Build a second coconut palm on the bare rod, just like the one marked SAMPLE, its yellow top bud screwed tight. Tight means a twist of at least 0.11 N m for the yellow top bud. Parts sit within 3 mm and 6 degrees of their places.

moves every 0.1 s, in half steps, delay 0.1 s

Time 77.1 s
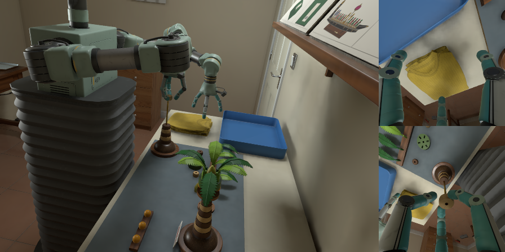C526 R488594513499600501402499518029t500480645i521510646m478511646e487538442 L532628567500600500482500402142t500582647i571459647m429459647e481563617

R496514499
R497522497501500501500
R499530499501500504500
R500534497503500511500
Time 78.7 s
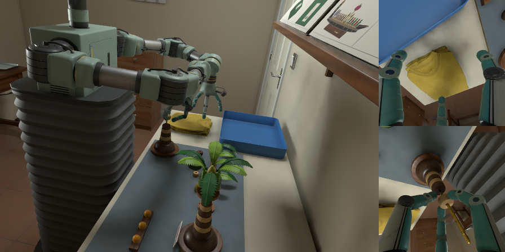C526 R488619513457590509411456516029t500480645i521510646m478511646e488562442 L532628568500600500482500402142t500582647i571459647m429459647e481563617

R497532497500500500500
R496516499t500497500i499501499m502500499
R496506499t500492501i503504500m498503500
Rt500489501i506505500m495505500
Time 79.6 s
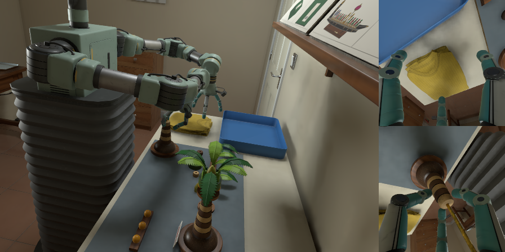C526 R488625513457590509412456516047t500469647i527516647m473516646e487566442 L532628568500600500482500402142t500582647i571459647m429459647e481563617

hold
R513478496
R530462493t500504500i496498500m503498500
R557456489500500497500m504498500
R575472485499500493500t500501500i499499500m501499500
R585508487497500483500t500503499i495497498m504497499
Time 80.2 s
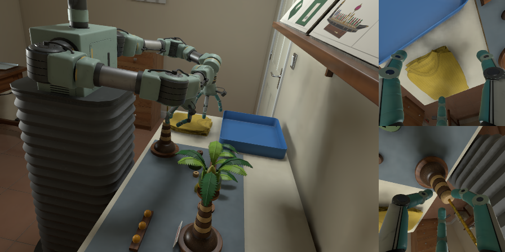C526 R493620512457590509411456516042t500472646i525515647m475515646e488562443 L532628568500600500482500402142t500582647i571459647m429459647e481563617

R585546493495500472500t500501500i499499500m501499500
R583582497492500460500t500503499i496498499m504498499
R583600500491500453500t500504499i495497499m504498499e495548535
R576600501491500453500t500500501i501501501m500500501e493556532
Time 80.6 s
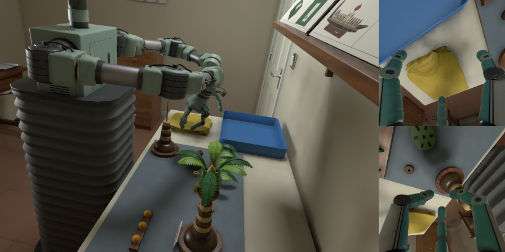C526 R509626511470595506406469517036t500473646i522513646m477513646e488561448 L532628568500600500482500402142t500582647i571459647m429459647e481563617

R566588499492500457500m498501501
R550564499493500467500t500498501
R531542498496500479500
R514520500499500487500
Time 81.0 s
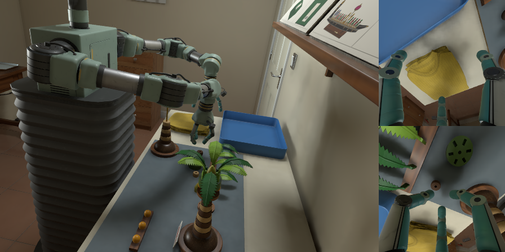C526 R522643511494600501402494517036t500474647i523513647m477513646e487569453 L532628568500600500482500402142t500582647i571459647m429459647e481563617

R504506499
hold
hold
hold
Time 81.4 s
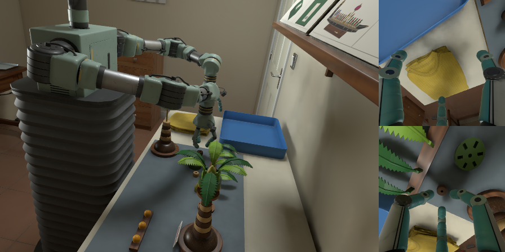C526 R525646511500600500402500517037t500474647i523514647m477513647e487571453 L532628568500600500482500402142t500582647i571459647m429459647e481563617

R496512499
R497528497
R497542497
R497544497
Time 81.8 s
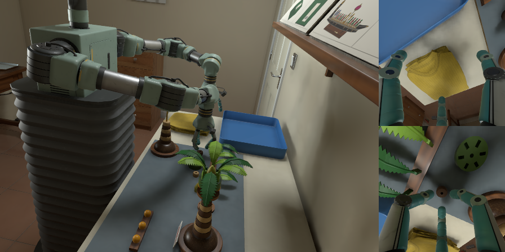C526 R525649511500600500402500518037t500474647i523514647m477513647e486572454 L532628568500600500482500402142t500582647i571459647m429459647e481563617

R497536497499500499500
R496524499t500504500i496497500m504498500
R497512497t500505500i495497500m509495500
Rt500505500i495497500m506496500
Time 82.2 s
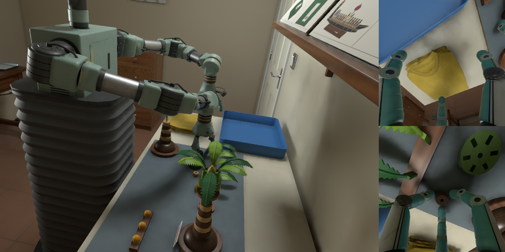C526 R525655511500600500402500517034t500475647i522513647m478513647e485577456 L532628568500600500482500402142t500582647i571459647m429459647e481563617

Rt500505500i495497500m505497500
R496498499t500505500i495497500m503498500
Rt500502499i497498498m502499499
Rt500504498i494496497m506497497
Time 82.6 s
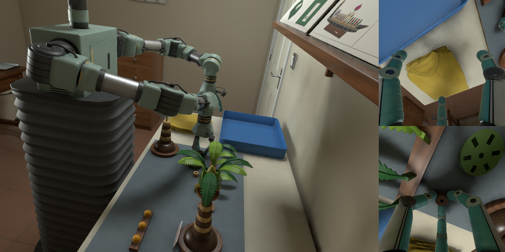C526 R525656511500600500402500518023t500480647i517510648m484509647e485577456 L532628568500600500482500402142t500582647i571459647m429459647e481563617

hold
hold
hold
R496474499
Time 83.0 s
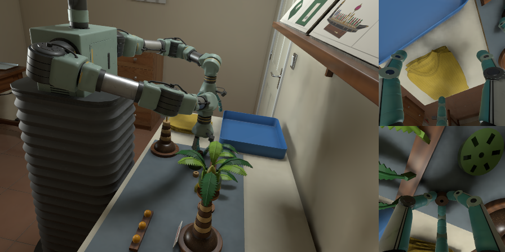C526 R525656511500600500402500518022t500480647i517510647m485509646e485577456 L532628568500600500482500402142t500582647i571459647m429459647e481563617

R493450498
R479418498
R460398499
R443382502
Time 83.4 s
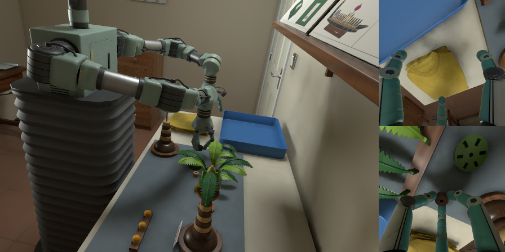C526 R523647511500600500402500517022t500480647i517510647m485509646e486573453 L532628568500600500482500402142t500582647i571459647m429459647e481563617

R433374503
R431370506
R429370508
R426370510
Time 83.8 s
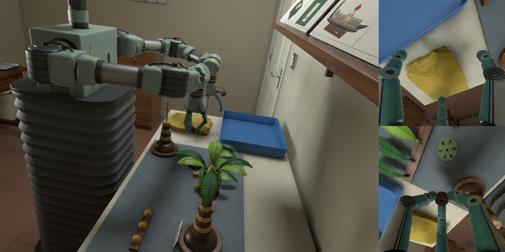C526 R512625512501600500402501517022t500480647i517510647m485509646e488559447 L532628568500600500482500402142t500582647i571459647m429459647e481563617

R426372513
R423374516
R422382517e491430511
R422402517e491446514
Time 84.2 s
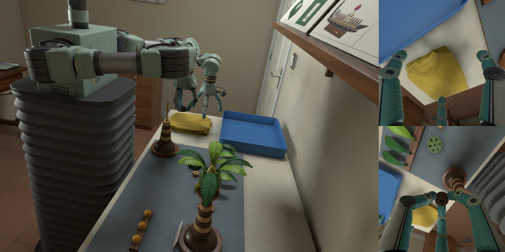C526 R499603515501600500402501518022t500480647i517510647m485509646e488543445 L532628568500600500482500402142t500582647i571459647m429459647e481563617

R425428515e493462513
R439462509e497484511
R455486502
R473498498
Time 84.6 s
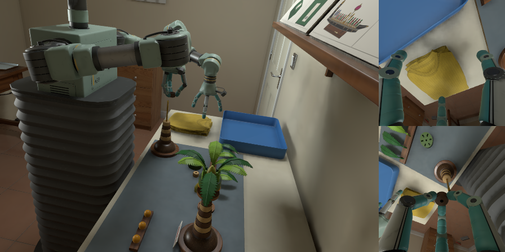C526 R487591517501600500402501517022t500480647i517510647m485509646e486535447 L532628568500600500482500402142t500582647i571459647m429459647e481563617

Rt500504498m504497498
hold
hold
R494502489
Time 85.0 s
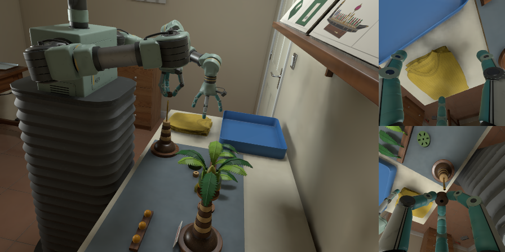C526 R485592517500600500402500518022t500480646i517510647m484509646e487536447 L532628568500600500482500402142t500582647i571459647m429459647e481563617

R492506480499500499500
R492508477
R493510484
R496510493
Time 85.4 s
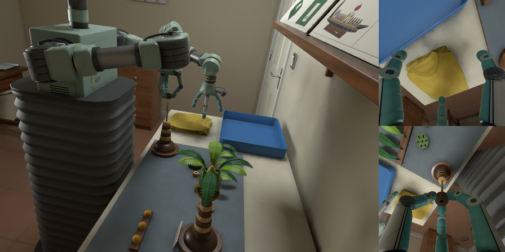C526 R484593514501600499402501517022t500480646i517510647m484509646e487536445 L532628568500600500482500402142t500582647i571459647m429459647e481563617

R497510497
R496510499
R496514499
R496526499
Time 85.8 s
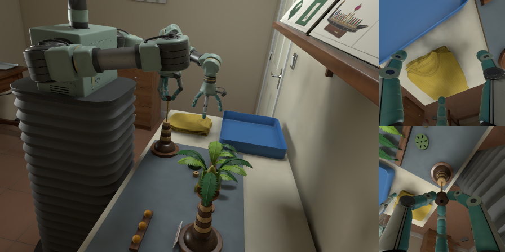C526 R484595514501600499402501518022t500480646i517510647m484509646e487538445 L532628568500600500482500402142t500582647i571459647m429459647e481563617

R497538497
R497550497
R497556497
R496562499
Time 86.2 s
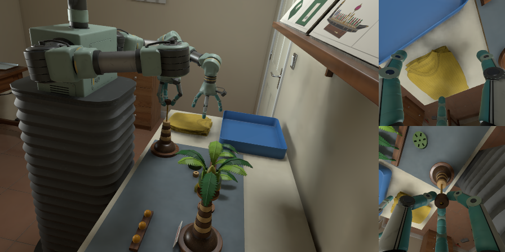C526 R484602514501600499402501517022t500480646i517510647m485508646e488542445 L532628568500600500482500402142t500582647i571459647m429459647e481563617

R496562499
R496560499
R497556497
R497542497
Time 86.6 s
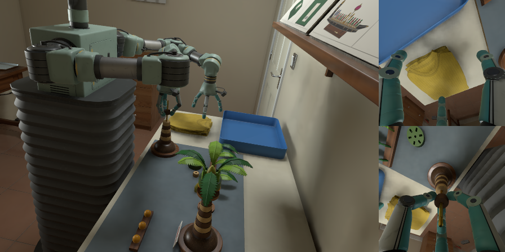C526 R484614514501600499402501518022t500480646i517510647m484508646e488550445 L532628568500600500482500402142t500582647i571459647m429459647e481563617

R497528497t500503499i497497498m503499499
R499512499t500501500i499499500m501500500
Rt500499500i501500500m499500500
R496500499t500498500i502501500m498501500
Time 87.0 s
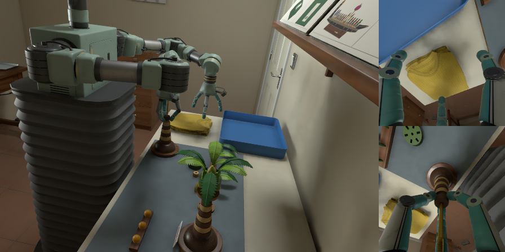C526 R484619514501600499402501517023t500479647i517510647m484509646e488554445 L532628568500600500482500402142t500582647i571459647m429459647e481563617

R496498499t500497500i503502500m497502500
Rt500496500i504502500m496502500
Rt500496500i505503500m495504500
Rm496503500
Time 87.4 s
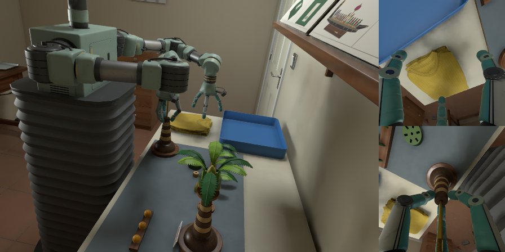C526 R484619514501600499402501517031t500475647i520512647m481510646e488554445 L532628568500600500482500402142t500582647i571459647m429459647e481563617

hold
Ri501500500
Rm499501500
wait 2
R499472499
R499442499
